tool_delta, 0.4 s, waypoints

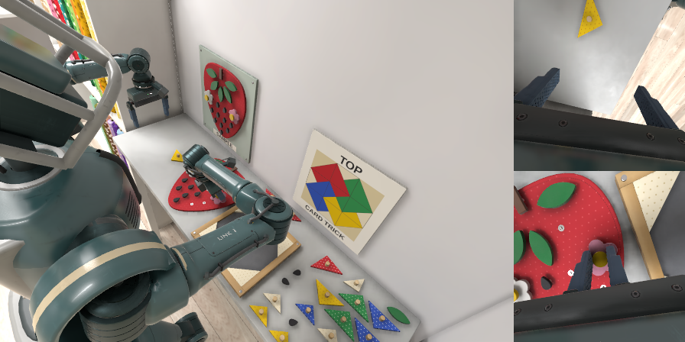R -64 706 593, 29 94 18, 52 1 -86, 22. L -333 571 822, 0 100 0, -69 0 -72, 110. Base. Camera 742, 7 70 71, 100 -9 0

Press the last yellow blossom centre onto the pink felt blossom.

R500500500500500500515 L500500500 B500500500
